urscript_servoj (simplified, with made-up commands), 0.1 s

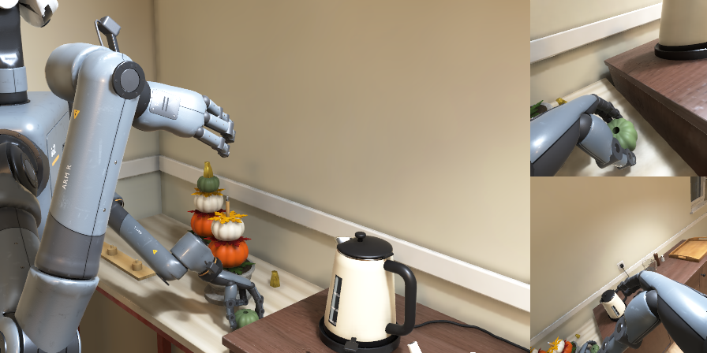R joints 18 52 43 131 -85 98 -104, 360 -202 622, 12 84 -53, 97 -20 -10, 96, tips 17 -13 122, 29 106 123, 6 107 125, -18 107 121. L joints 0 52 -48 101 -9 -40 106, 489 248 32, 15 -31 -94, -89 -46 1, 59, tips 19 -12 126, 27 -87 126, 6 -89 125, -13 -40 67. Torso joints 743. Base. Camera 355 -1151 833, 12 95 -29, 99 -13 1
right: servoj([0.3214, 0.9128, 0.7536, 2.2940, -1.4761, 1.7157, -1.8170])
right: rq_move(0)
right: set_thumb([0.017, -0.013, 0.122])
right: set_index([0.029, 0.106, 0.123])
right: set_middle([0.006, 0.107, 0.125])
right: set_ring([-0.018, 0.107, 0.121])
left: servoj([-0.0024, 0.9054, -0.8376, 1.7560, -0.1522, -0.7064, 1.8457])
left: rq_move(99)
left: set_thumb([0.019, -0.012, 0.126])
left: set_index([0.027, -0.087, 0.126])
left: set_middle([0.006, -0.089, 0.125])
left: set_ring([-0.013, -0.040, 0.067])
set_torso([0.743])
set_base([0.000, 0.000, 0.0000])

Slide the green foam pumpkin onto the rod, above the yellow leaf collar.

left: rq_move(141)
left: set_thumb([0.020, -0.020, 0.126])
left: set_index([0.027, -0.082, 0.126])
left: set_middle([0.006, -0.086, 0.125])
set_base([0.000, 0.000, -0.0002])
